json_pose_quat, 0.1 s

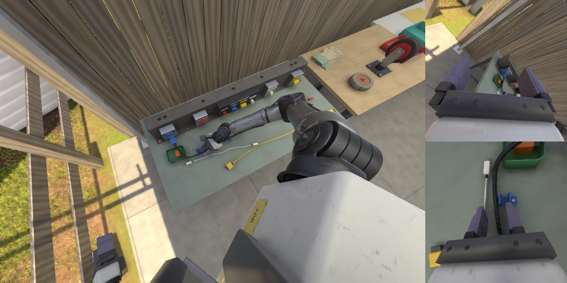R 368 -240 41, 32 67 -67, 90 -43 0, 37. L 412 276 280, 88 -41 -24, -14 -70 70, 94. Base. Head -57 69. Camera 190 -47 838, 20 -30 -93, -84 -54 0
{"right": {"position": [0.368, -0.240, 0.041], "rotation": [0.218, -0.772, -0.489, -0.343], "gripper": 0.037}, "left": {"position": [0.412, 0.276, 0.280], "rotation": [0.356, 0.773, 0.145, 0.504], "gripper": 0.094}, "base": [0.000, 0.000, 0.000], "head": [-0.999, 1.200]}

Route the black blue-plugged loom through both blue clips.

{"right": {"position": [0.368, -0.239, 0.032], "rotation": [0.217, -0.772, -0.488, -0.343]}, "head": [-0.996, 1.200]}
